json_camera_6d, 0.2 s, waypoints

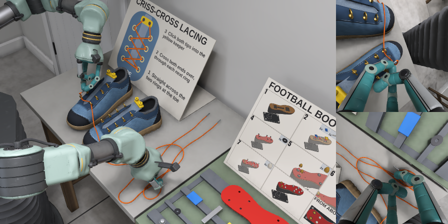R -28 185 1183, 31 45 84, -68 72 -14, 18, tips 0 24 113, 12 7 147, -12 7 146. L -274 -81 1351, -19 95 26, -58 11 -81, 9, tips 0 -28 102, 4 -1 145, -5 -1 145. Base. Camera 1000, 0 -72 -70
{"right": {"position": [-0.028, 0.185, 1.183], "rotation": [0.668, 0.525, -0.527, -0.677, 0.722, -0.139], "gripper": 0.018, "thumb": [0.000, 0.024, 0.113], "index": [0.012, 0.007, 0.147], "middle": [-0.012, 0.007, 0.146]}, "left": {"position": [-0.274, -0.081, 1.351], "rotation": [0.793, 0.300, -0.530, -0.580, 0.108, -0.807], "gripper": 0.009, "thumb": [0.000, -0.028, 0.102], "index": [0.004, -0.001, 0.145], "middle": [-0.005, -0.001, 0.145]}, "base": [0.000, 0.000, 0.000]}

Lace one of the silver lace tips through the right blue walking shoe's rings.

{"right": {"position": [-0.072, 0.140, 1.181], "rotation": [0.687, 0.526, -0.501, -0.669, 0.727, -0.154], "gripper": 0.018, "thumb": [0.000, 0.023, 0.114], "index": [0.012, 0.007, 0.147], "middle": [-0.012, 0.007, 0.147]}, "left": {"position": [-0.274, -0.082, 1.351], "rotation": [0.793, 0.299, -0.530, -0.580, 0.107, -0.807], "gripper": 0.020, "thumb": [0.000, -0.028, 0.102], "index": [-0.012, 0.001, 0.135], "middle": [0.013, 0.002, 0.134]}, "base": [0.000, 0.000, 0.000]}
